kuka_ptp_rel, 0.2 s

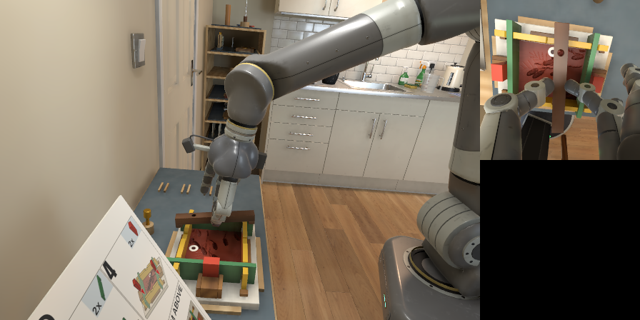R joints -18 4 -8 115 -12 60 58, 530 97 126, 17 7 -98, 41 -91 0, 14, tips 0 -21 175, 30 96 176, 0 17 178, -30 95 176. Torso joints 562. Base. Camera 327 604 488, 28 -87 -40, -94 -34 8

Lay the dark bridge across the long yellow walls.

PTP_REL {A1 -1.27, A2 -0.74, A3 0.85, A4 2.50, A5 0.16, A6 -3.90, A7 7.01}
GRIP(0.0)
